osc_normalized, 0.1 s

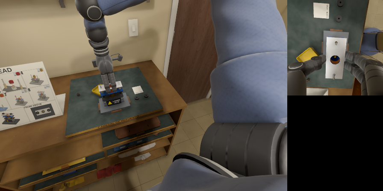R 639 -197 164, 0 0 -100, -97 26 0, 45, tips 0 -34 177, 15 33 178, -15 33 178. Base. Camera 123 -52 588, 58 -41 -70, -57 -82 0

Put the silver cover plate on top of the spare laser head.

[0.000, 0.000, 0.000, 0.000, 0.000, 0.000, 0.53, 0.000, -0.060, 0.024, 0.000, 0.051, 0.019, 0.000, 0.051, 0.018, 0.000, 0.000, 0.000]
